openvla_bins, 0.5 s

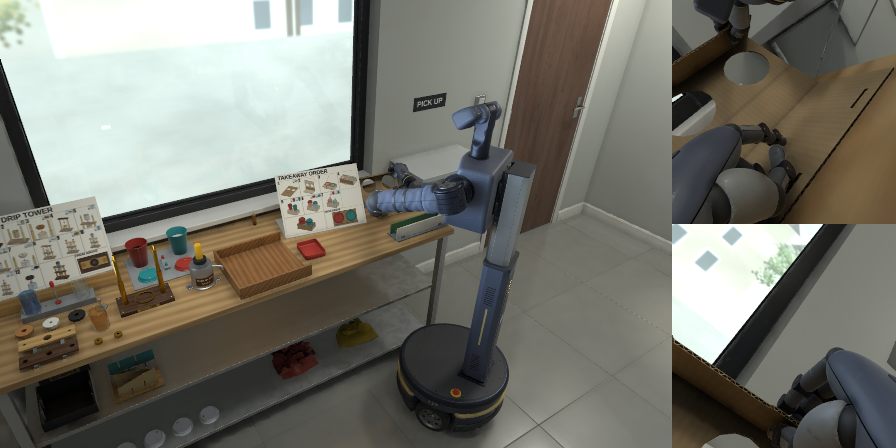R 293 -282 2573, -40 -2 92, -21 -97 -11, 0, tips 14 40 123, 19 51 123, 2 52 123, -12 51 120, -27 57 108. L 247 -35 2472, 14 60 79, -12 80 -59, 0, tips 32 -78 94, 29 -110 121, 6 -40 64, -10 -37 59, -22 -38 54. Base. Camera 2041, 1 -86 -51

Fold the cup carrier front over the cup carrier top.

157 152 76 114 130 124 0 128 129 126 128 125 126 128 129 129 128 132 130 128 128 128 128 128 128 128 128 128 0 128 128 128 128 128 128 128 128 128 128 128 128 128 128 128 128 128 128
